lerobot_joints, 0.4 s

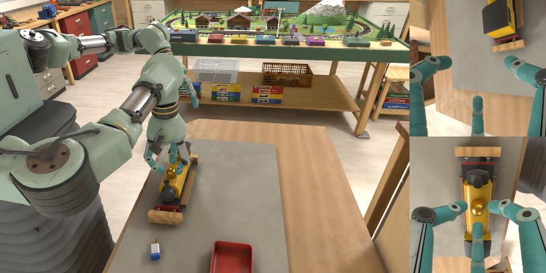R joints 84 8 -77 88 -142 128 63, 491 25 125, 0 0 -100, -87 50 0, 34, tips 0 -25 146, 21 12 146, -21 12 147. L joints 60 70 -51 125 -116 71 -133, 490 250 180, 49 -49 -72, -87 -36 -34, 83, tips 0 50 147, 43 -25 147, -42 -24 147. Torso joints 317. Base. Camera 660 -509 574, -13 83 -55, 99 14 -1
{"right_j1.pos": 83.8, "right_j2.pos": 8.1, "right_j3.pos": -76.7, "right_j4.pos": 88.3, "right_j5.pos": -142.2, "right_j6.pos": 127.6, "right_j7.pos": 63.2, "right_grip.pos": 24, "right_thumb_x.pos": 0.0, "right_thumb_y.pos": -25.4, "right_thumb_z.pos": 146.4, "right_index_x.pos": 21.3, "right_index_y.pos": 12.4, "right_index_z.pos": 146.5, "right_middle_x.pos": -21.3, "right_middle_y.pos": 12.4, "right_middle_z.pos": 146.5, "left_j1.pos": 60.1, "left_j2.pos": 70.3, "left_j3.pos": -50.7, "left_j4.pos": 124.5, "left_j5.pos": -116.4, "left_j6.pos": 71.4, "left_j7.pos": -133.4, "left_grip.pos": 58, "left_thumb_x.pos": 0.0, "left_thumb_y.pos": 49.8, "left_thumb_z.pos": 147.0, "left_index_x.pos": 42.7, "left_index_y.pos": -24.6, "left_index_z.pos": 146.7, "left_middle_x.pos": -42.2, "left_middle_y.pos": -24.4, "left_middle_z.pos": 146.7, "t1.pos": 316.6, "forward.pos": 0.0, "left.pos": 0.0, "turn_left.pos": 0.0}

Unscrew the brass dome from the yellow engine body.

{"right_j1.pos": 82.1, "right_j2.pos": 8.0, "right_j3.pos": -77.2, "right_j4.pos": 88.3, "right_j5.pos": -143.0, "right_j6.pos": 126.2, "right_j7.pos": 63.8, "right_grip.pos": 24, "right_thumb_x.pos": 0.0, "right_thumb_y.pos": -26.1, "right_thumb_z.pos": 146.4, "right_index_x.pos": 22.0, "right_index_y.pos": 13.0, "right_index_z.pos": 146.8, "right_middle_x.pos": -21.9, "right_middle_y.pos": 13.0, "right_middle_z.pos": 146.8, "left_j1.pos": 60.1, "left_j2.pos": 70.3, "left_j3.pos": -50.7, "left_j4.pos": 124.6, "left_j5.pos": -116.4, "left_j6.pos": 71.3, "left_j7.pos": -133.4, "left_grip.pos": 58, "left_thumb_x.pos": 0.0, "left_thumb_y.pos": 50.1, "left_thumb_z.pos": 147.0, "left_index_x.pos": 43.0, "left_index_y.pos": -24.8, "left_index_z.pos": 145.9, "left_middle_x.pos": -42.4, "left_middle_y.pos": -25.2, "left_middle_z.pos": 146.9, "t1.pos": 316.7, "forward.pos": 0.1, "left.pos": 0.0, "turn_left.pos": 0.0}
